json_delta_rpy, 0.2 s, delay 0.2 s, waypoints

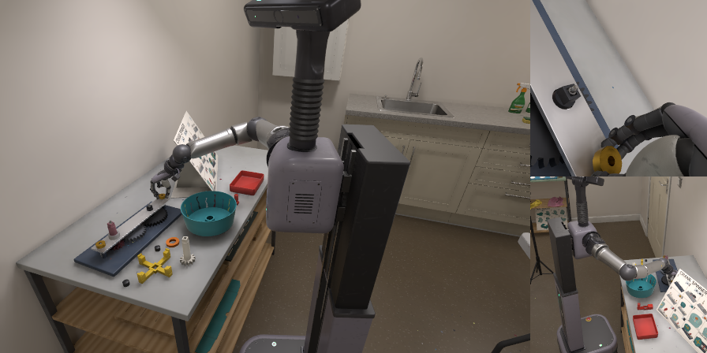R 530 -331 77, -1 0 -100, 100 -6 -1, 19, tips 12 22 104, 21 53 106, 5 54 105, -8 34 50. Base. Camera 136 623 688, 0 -88 -47, -100 -1 3

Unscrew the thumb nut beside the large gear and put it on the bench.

{"arm": {"position": {"x": -0.6, "y": -0.4, "z": 29.9}, "rotation": {"roll": -0.2, "pitch": -0.7, "yaw": 3.4}, "grip": 0.05, "thumb": {"thumb_x": 2.1, "thumb_y": 19.7, "thumb_z": -6.0}, "index": {"index_x": -2.2, "index_y": -12.8, "index_z": -5.0}, "middle": {"middle_x": -0.3, "middle_y": -8.3, "middle_z": -3.3}, "ring": {"ring_x": 0.0, "ring_y": 1.0, "ring_z": -1.4}}, "base": {"forward": -0.1, "left": 0.1, "turn_left": 0.0}}
